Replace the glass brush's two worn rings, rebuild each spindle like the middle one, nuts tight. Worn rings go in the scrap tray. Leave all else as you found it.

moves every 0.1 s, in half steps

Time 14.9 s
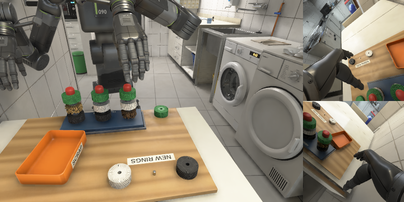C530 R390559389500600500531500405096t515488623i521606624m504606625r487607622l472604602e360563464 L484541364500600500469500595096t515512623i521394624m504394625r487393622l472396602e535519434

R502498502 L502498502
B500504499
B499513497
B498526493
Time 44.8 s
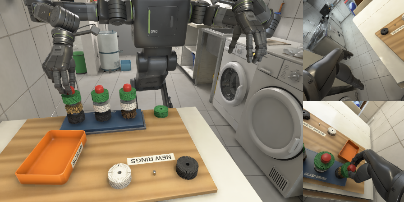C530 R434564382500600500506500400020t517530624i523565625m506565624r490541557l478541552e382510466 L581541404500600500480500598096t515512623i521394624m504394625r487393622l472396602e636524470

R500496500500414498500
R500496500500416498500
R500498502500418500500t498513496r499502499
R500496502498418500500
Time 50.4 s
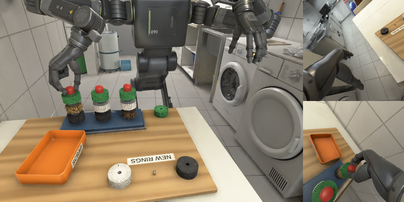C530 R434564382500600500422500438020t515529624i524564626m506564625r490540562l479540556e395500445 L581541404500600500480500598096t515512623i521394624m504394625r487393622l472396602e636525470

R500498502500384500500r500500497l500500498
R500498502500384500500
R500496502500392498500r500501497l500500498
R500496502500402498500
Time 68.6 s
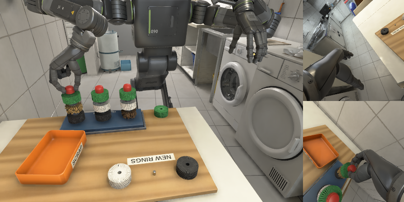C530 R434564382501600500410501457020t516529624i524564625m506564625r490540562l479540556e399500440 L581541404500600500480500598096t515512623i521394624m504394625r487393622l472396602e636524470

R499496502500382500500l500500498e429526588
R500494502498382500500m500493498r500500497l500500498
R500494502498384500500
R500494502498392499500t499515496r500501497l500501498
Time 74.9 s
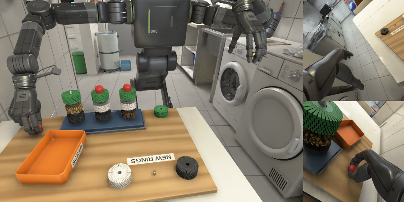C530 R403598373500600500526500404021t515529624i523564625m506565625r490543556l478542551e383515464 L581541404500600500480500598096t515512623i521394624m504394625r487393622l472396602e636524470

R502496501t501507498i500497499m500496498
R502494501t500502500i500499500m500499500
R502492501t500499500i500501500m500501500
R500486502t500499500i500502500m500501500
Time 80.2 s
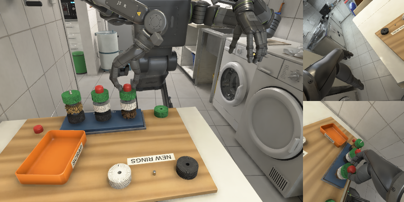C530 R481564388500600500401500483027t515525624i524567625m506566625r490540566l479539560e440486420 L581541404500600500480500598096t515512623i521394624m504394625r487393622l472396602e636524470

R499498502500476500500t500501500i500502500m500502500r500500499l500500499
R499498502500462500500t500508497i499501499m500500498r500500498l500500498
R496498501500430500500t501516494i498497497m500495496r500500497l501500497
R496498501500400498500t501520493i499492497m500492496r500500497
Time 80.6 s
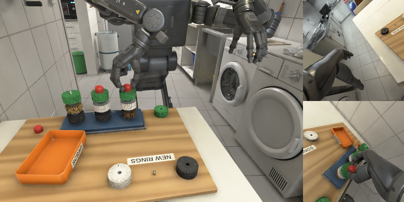C530 R481565388500600500411500454022t516528623i523564624m506565624r490540564l479539558e436484421 L581541404500600500480500598096t515512623i521394624m504394625r487393622l472396602e636524470

R494498501500386498500i499494498m500494498r500500497l501501497e404514535
R494496501500384500500t499521494i499492499m500492498r500500497
R496496501498382500500r500500497l500500498e386540554
R496498499498382499500r500500497l500500498
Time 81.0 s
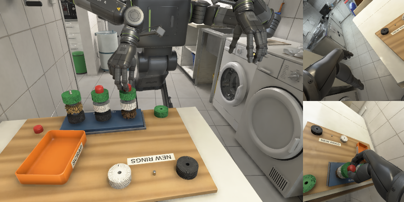C530 R481564389500600501475501403020t518529624i523564625m506564624r491540561l479540555e415488430 L581541404500600500480500598096t515512623i521394624m504394625r487393622l472396602e636524470

R496498499500390498500i499491497m500491497l500500498
R496498499500398498500t498520493r500501497l500501498
R496498499498410499500
R496498501498422499500e470508530
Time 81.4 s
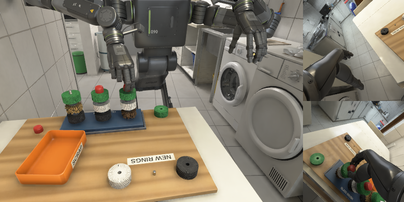C530 R481564389500600500547501412020t518529624i523564625m506564624r491541558l479541553e400495441 L581541404500600500480500598096t515512623i521394624m504394625r487393622l472396602e636524470

R496498499500430500500t497520493r499501499l500501498
R498498499500432500500e489516507
R498498499500432498500e491542498
R498498499500432498500r500501499e492556492
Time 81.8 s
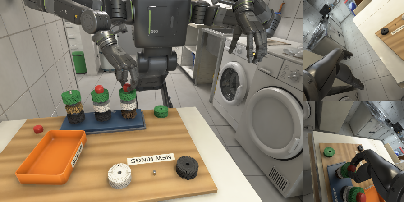C530 R481564389499600500580501440020t517530624i523564625m506564625r490542557l478542551e397499443 L581541404500600500480500598096t515512623i521394624m504394625r487393622l472396602e636524470

R498498499500432498500e502558485 Le500502500
R498498499500420500500e517564471
R498498499500406500500e536560456
R498498499502394500500
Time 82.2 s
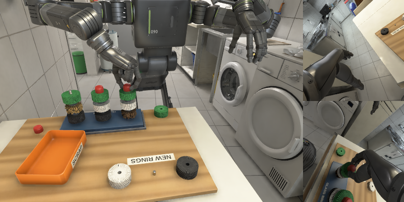C530 R481564389499600499600501500020t517530624i523564625m506565625r490542556l478542551e400511437 L581541404500600500480500598096t515512623i521394624m504394625r487393622l472396602e636524470

R498498499502388500500
R498498499500382500500
R498498500500380500500t498518494m499489496r500501500e593496435
R500498500502402500500
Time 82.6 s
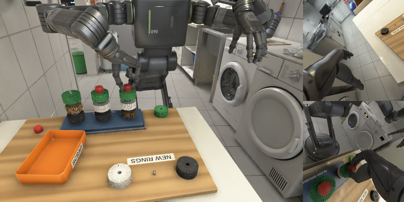C530 R481564388500600499567500574020t516530623i523564625m506565625r490542556l478542551e416514425 L581541404500600500480500598096t515512623i521394624m504394625r487393622l472396602e636524470

R500498500502448501500
R498498500500484502500
hold
hold
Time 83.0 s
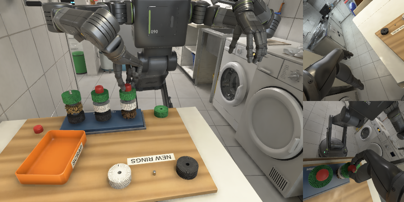C530 R481564388500600500549500587019t515530623i523564625m505565625r490543556l478542551e422514421 L581541404500600500480500598096t515512623i521394624m504394625r487393622l472396602e636524470

R500498500500506500500t500510497i499495499m500494498
R500498500500518500500t500501500i500499500m500499500e487494507
R500498500500558500500t500499500i500501500m500501500
R500498502498600500500t500499500i500502500m500501500
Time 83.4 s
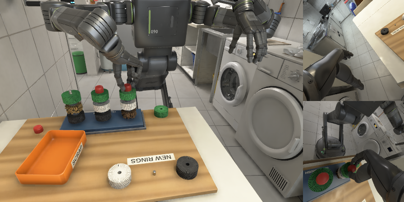C530 R481564388500600500563500577022t515529624i524566625m505566625r490543556l478542551e418513423 L581541404500600500480500598096t515512623i521394624m504394625r487393622l472396602e636524470

R499498502500622500500t500498500i500502500m500502500e409494564
R499496502500622498500t501498500i500502500m500502500
R500496502500612498500t501493500i500506500m500506500r500499502l500499501e431482563
R500496502500602498500i500507500r500500504l500498505
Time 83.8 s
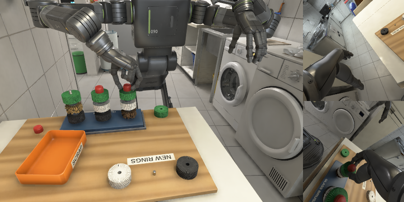C530 R480564388499600500600501504029t515526624i524570625m505570625r490543556l478541551e401511436 L581541404500600500480500598096t515512623i521394624m504394625r487393622l472396602e636524470

R502496501500592498500m501503500r500499504l500499504e463476542
R503496503500584498500i500501500m501501500r500498506l501499506
R503496503500578498500t500499501r500498505
R501500504500578500500i500498500r500500503l501499504
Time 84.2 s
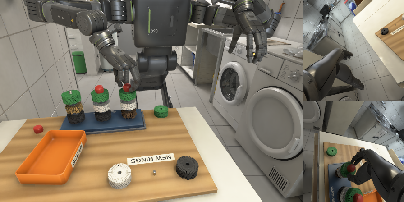C530 R481564388500600500587500451038t515521624i524575625m506573625r490541562l479540557e395507443 L581541404500600500480500598096t515512623i521394624m504394625r487393622l472396602e636524470

R500498502500580500500r500500502l500500502e507486494
R500498502500582500500r500500502
R500496500500586500500
R502494500498594500500e546486453
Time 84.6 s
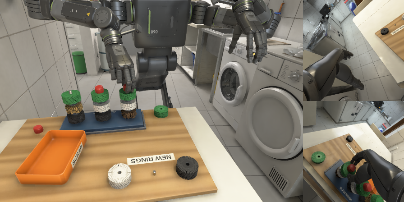C530 R481564389500600501538501408038t515521625i524573625m506573625r490541566l479539559e398505440 L581541404500600500480500598096t515512623i521394624m504394625r487393622l472396602e636524470

R502498501498602500500
R502498501500612500500e585482429
R500498502500620500500 Le500498502
R500498500500624502500
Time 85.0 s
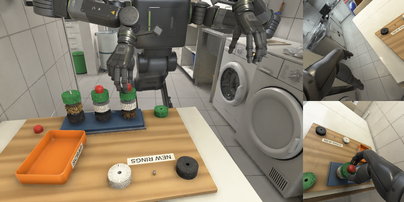C530 R481565388501600500462500408038t515521625i524573625m506573625r490541566l479539559e413501427 L581541404500600500480500598096t515512623i521394624m504394625r487393622l472396602e636525470

R500496502502626501500e610474445
R501504506504624501500e610446462 Le503498503
R501496504500622502500e604430478 Le502496500
R499496502500584502500e567458489
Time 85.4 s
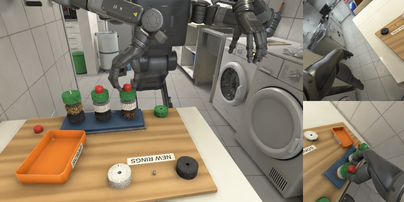C530 R481565389500600500404500472038t515521625i524573625m506573625r490541566l479539559e435492419 L581541404500600500480500598096t515512623i521394624m504394625r487393622l472396602e636524471

R500494502500536500500
hold
hold
R498500500500496500500t500503500i500499500m500498500
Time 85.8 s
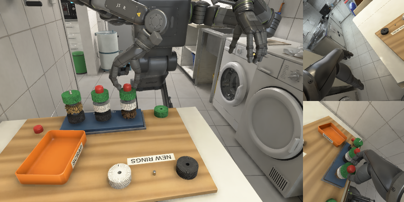C530 R481564389500600500401500488038t515521625i524573625m506573625r490541566l479539559e438490419 L581541404500600500480500598096t515512623i521394624m504394625r487393622l472396602e636524470

R500498500500492500500t500508500i500493500m500492500
R499498502502488500500t500512500i500489500m500488500
R499498502500486500500t500502500i500494501m500495500
R499498502500476500500t500505498i499501499m500500499r500500499
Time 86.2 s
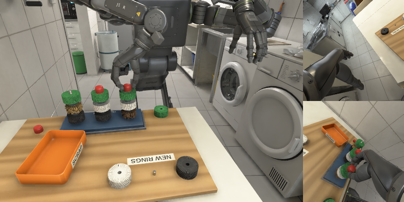C530 R481564389500600500402500480023t515527625i524565626m506564626r490541566l479539559e437490419 L581541404500600500480500598096t515512623i521394624m504394625r487393622l472396602e636524470

R499498502500462500500t500510497i499500499m500500498r500500497l500500497
R498498500500430500500t501513496i499498498m500497498l501500497e465484517
R496498501500402500500t500510497i500498499m500498499r500500497
R494498501500386500500t500510497i500498499m500497499r500500497l501501498
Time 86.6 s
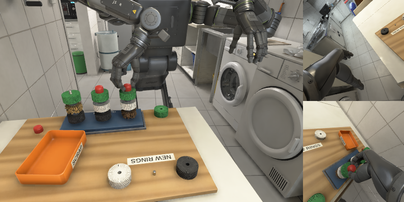C530 R481564389500600501422500437021t516529624i523566624m506565624r490541563l479539557e430488422 L581541404500600500480500598096t515512623i521394624m504394625r487393622l472396602e636523470

R496498501500382498500t500511497i500497500m500496499l500500498e403502549
R496498501500382498500t499512496i499496499r500500497l500500498
R496496501498382499500t499514496i499495499m500494498l500500498e399518567
R498496500498390499500r500500497l500501498
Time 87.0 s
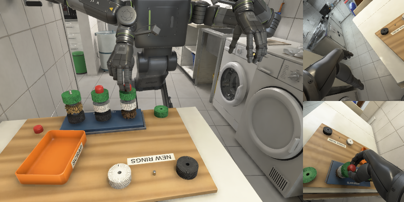C530 R481564389500600501496501400021t517530624i523566625m506565624r491540560l479540554e410490433 L581541404500600500480500598096t515512623i521394624m504394625r487393622l472396602e636524470

R498496500498400499500i500494499l500501498
R498496500500410498500r499501498l500501498
R498498500500422498500t498513497e472510528
R500498500500430498500
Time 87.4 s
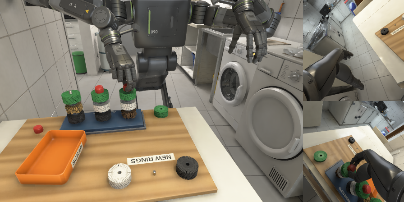C530 R481564389500600501557501418020t517530624i524566625m507565624r490541557l478541552e399493442 L581541404500600500480500598096t515512623i521394624m504394625r487393622l472396602e636524470

R500496500500434498500r500501499l500501499e487522507
R500498500500434498500e487548499
R500498500498432500500t499511497i499496499r500501499e492558492
R500498500498430500500t499510497i499497499m500495499r500501499e502558485 Le500502500
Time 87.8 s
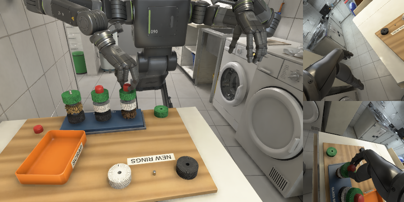C530 R481564389500600500589500454020t516530624i524565625m507565624r490542556l478542551e397501442 L581541404500600500480500598096t515512623i521394624m504394625r487393622l472396602e636524470

R500498500500422500500t499512497i499496499e514562474
R500498500500406500500t500513496i499495498m499494498e533554459
R500498502500394500500i499494498
R500498502500388500500t500514496i499492498m500491497
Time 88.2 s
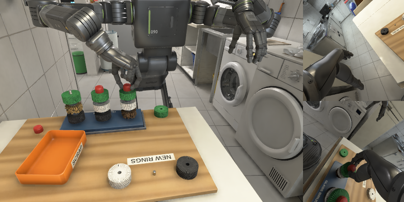C530 R481564388500600500598500517020t516531624i524566625m506566625r490543556l478542551e403512435 L581541404500600500480500598096t515512623i521394624m504394625r487393622l472396602e636524470

R500498502500382500500e581508436
R501498504500380500500t499509497i499495499m500494498
R501498504500398500500e584490448
R501498504500444500500t499511497
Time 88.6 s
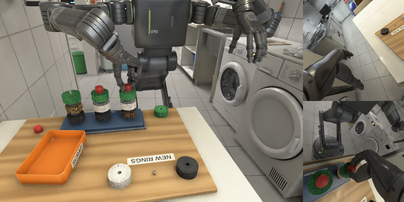C530 R481564388501600501555499583021t515529624i523565625m506565625r490543556l478542551e420512422 L581541404500600500480500598096t515512623i521394624m504394625r487393622l472396602e636524470

R499496504498482500500t500513496m500494498
Rt500515496i499495499
R499498502t500516496i499494499m500493498
R500498502500504502500t500510498i500497499m500496499
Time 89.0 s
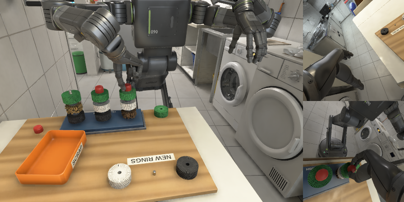C530 R481564388501600500548499588020t515529624i523565625m506565625r490543556l478542551e422512421 L581541404500600500480500598096t515512623i521394624m504394625r487393622l472396602e636524470

R500498502500508502500t500501500i500499500m500499500
R499498502498528500500t500499500i500501500m500501500
R499498502498572500500t500498500i500502500m500502500e441498536
R499500502500608500500t500498500i500503500m500502500
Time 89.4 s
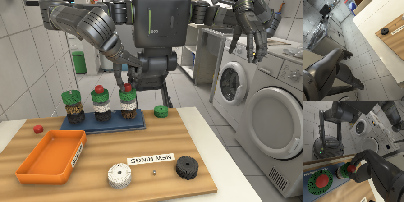C530 R481564388500600500568500573024t515527625i523566625m506566625r490543556l478542551e416512425 L581541404500600500480500598096t515512623i521394624m504394625r487393622l472396602e636524470

R499498502500622500500t501498500i500503500m500503500e411494566
R499498502500620500500t500494500i500506500m500506500r500499502l500499502
R500496502500604498500i500504500r500499504l500499503e442478556
R500496502498594499500i500503500r500497505l501498506
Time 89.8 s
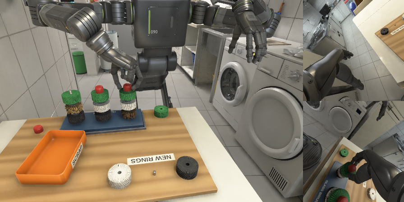C530 R481564389499600501600501499035t515522625i523572625m506572625r490542558l478541552e400509437 L581541404500600500480500598096t515512623i521394624m504394625r487393622l472396602e636524470

R500496502498586499500r500499506l500499504
R503498503500580498500i500501500l500500503
R502496501500576498500r500501503l500500502e489480515
R500498502500576500500r500500502
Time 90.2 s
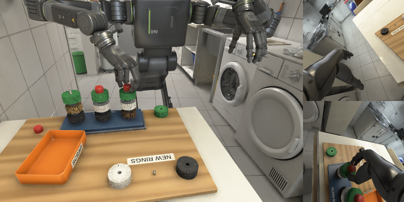C530 R481564389500600500582500443037t515521625i523573625m506573625r490541564l478540557e396505443 L581541404500600500480500598096t515512623i521394624m504394625r487393622l472396602e636524470

R500498502500576500500r500500502e507480494
R500498502500578500500l501500501
R500496502500580500500r500500501
R500496500500590500500
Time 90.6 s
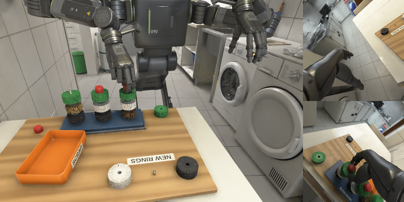C530 R481564389500600500539500408037t515521625i523573625m506573625r490541566l479540559e398503441 L581541404500600500480500598096t515512623i521394624m504394625r487393622l472396602e636524470

R502498500500600500500l500499501e563480441
R502498501500612500500
R502496501500620502500e601480427
R500498502500624502500
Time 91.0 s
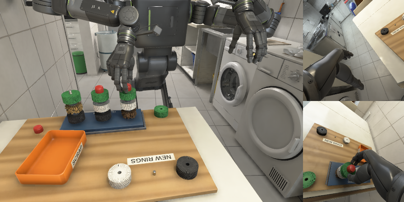C530 R481564389501600500463501407037t515521625i523573625m506573625r490540566l479539559e414499428 L581541404500600500480500598096t515512623i521394624m504394625r487393622l472396602e636524470

R500498502500624502500e608484444
R501500504502624501500e606454461 Le499504496
R500498502502622501500e605440476
R500494502500588502500e574452490
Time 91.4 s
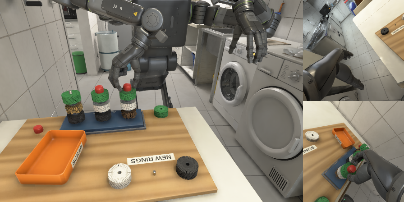C530 R481564388500600500405500470037t515521625i523573625m506573625r490540566l479539559e435492419 L581541404500600500480500598096t515512623i521394624m504394625r487393622l472396602e636524470

R499496502500542500500
hold
R497498503
Rt500502500m500499500
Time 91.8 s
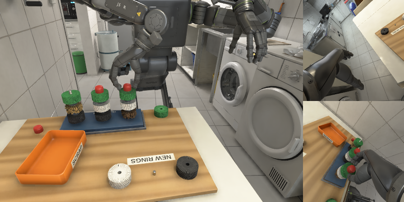C530 R481564389500600500401500488037t515521625i523573625m506573625r490540566l479539559e439489419 L581541404500600500480500598096t515512623i521394624m504394625r487393622l472396602e636524470

R500498502500498500500t500508500i500494500m500493500
R500498500500494500500t500512500i500489500m500488500
R500498500500490500500t500508500i500489500
R499498502500486500500t500499500i500495500
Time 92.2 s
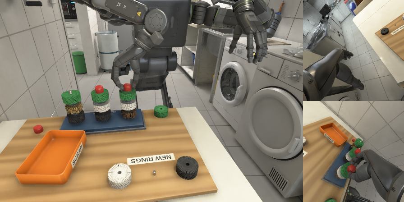C530 R481564388500600500401500484022t515527625i524564626m506564626r490540566l479539559e438489419 L581541404500600500480500598096t515512623i521394624m504394625r487393622l472396602e636524470

R499498502500478500500t501504499i500500499m500498499
R499498502500468500500t501511497i499498499m500496498r500500499l500500499
R499498502500440500500t501518495i499495498m500494497r500500497l501500497e470488514
R498498500500408500500t500518495i499493498
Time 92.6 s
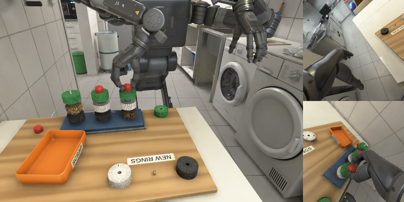C530 R481564389500600500409500458021t516528625i523565625m506563625r490540565l479539558e434488421 L581541404500600500480500598096t515512623i521394624m504394625r487393622l472396602e636524470

R498498500500390500500t499513497i500495499m500495498r500500497l501501497e426486535
R498498500500382498500r500500497l501500497
R498498500500384498500t500514496i499494499m500494498l500500498
R499498502500386498500t500516495i499493498m500493497r500500497l500500498e393542558
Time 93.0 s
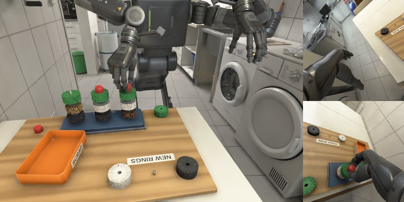C530 R481564389500600501469501405021t515528625i524565625m506563625r490540561l479539555e416488429 L581541404500600500480500598096t515512623i521394624m504394625r487393622l472396602e636524470

R499498502498392500500t500517495l500500498
R499498502498398500500i499492498r500501497l500501498
R500498502500406500500l500501498
R500498502502418500500
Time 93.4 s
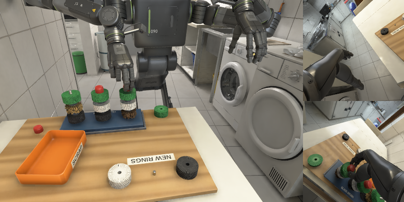C530 R481564389499600500542500409020t515529624i524565625m506564625r491541558l479540552e400495440 L581541404500600500480500598096t515512623i521394624m504394625r487393622l472396602e636524471

R500498502501426498500t500515496m500492497r499501498l500501499
R500498502500430498500
R500498502498430499500t500514496r499501499l500501499e490532502
R500498502498428500500t500511497i499494498m500494498r500502499e494554493 Le500500498
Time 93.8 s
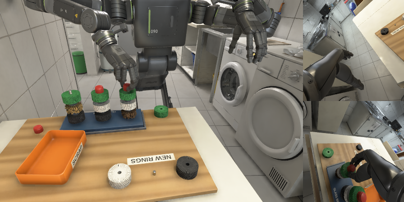C530 R481564388500600500581500442021t515529624i524565625m506564625r490542556l478541551e397499443 L581541404500600500480500598096t515512623i521394624m504394625r487393622l472396602e636524471

R499498502500428500500e502562485
R499498502500422502500e516560473
R499498504500408502500e531554461
R499498504500396500500t500512497i499493498
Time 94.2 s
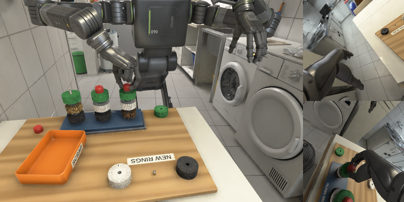C530 R481564388499600500600501495021t515529624i524565625m506564626r490543556l478542551e400511438 L581541404500600500480500598096t515512623i521394624m504394625r487393622l472396602e636523471

R499498504500386500500m500493497
R499498504500382500500t501513496i498492498m500492497
R499498504500380500500t501514496m500491497e589496436
R499498502500394500500
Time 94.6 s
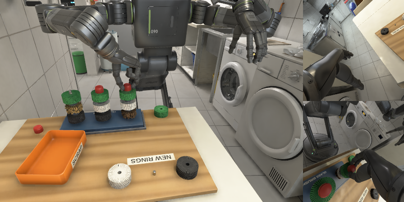C530 R481564388501600500570499571021t514529624i523565625m506564625r490543556l478542551e415514425 L581541404500600500480500598096t515512623i521394624m504394625r487393622l472396602e636523471

R499496502500438502500t502516496m500492497
R499496502500478502500i499492498
hold
R497498503
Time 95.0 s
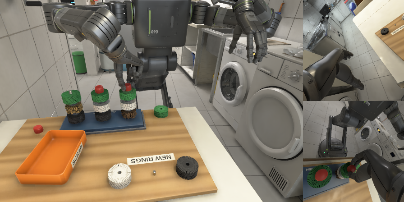C530 R481564388500600501548499588021t515528625i523564625m506564625r490543556l478542551e422514421 L581541404500600500480500598096t515512623i521394624m504394625r487393622l472396602e636524470

R497498503498502500500t501511497i499495498m500495498e498492500
R497498503498508500500t500502500i500499500m500499500
R497498503500526500500t500499500i500501500m500501500
R497498503500568500500t500499500i500501500m500501500
